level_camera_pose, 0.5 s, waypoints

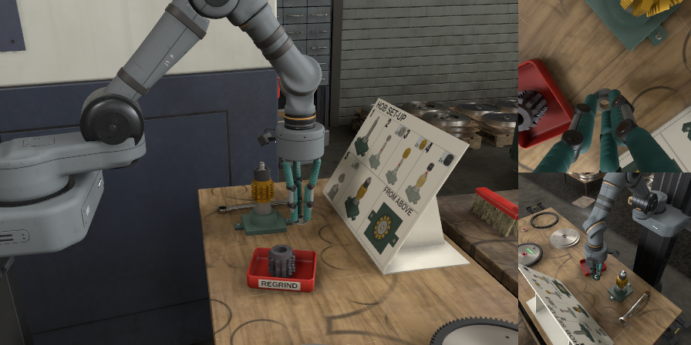R 79 457 932, 1 100 0, -14 0 99, 18. Base. Camera 538, -1 36 93, 100 2 0
R520614483501600500486500599018 B500500500

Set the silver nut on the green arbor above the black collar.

R517594486500600500409500542008
